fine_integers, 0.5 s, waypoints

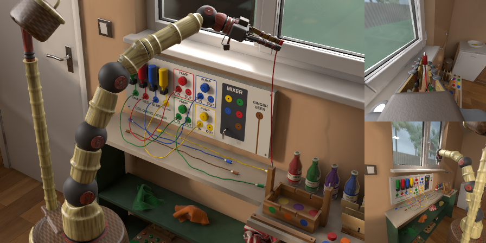R 782 -175 610, 69 -63 -34, -68 -74 -1, 13. Base. Camera -512 -1530 1346, 47 73 -50, 84 -54 0
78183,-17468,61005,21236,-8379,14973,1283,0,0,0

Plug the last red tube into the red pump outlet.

78179,-17468,61012,21237,-8378,14971,1101,19,5,1
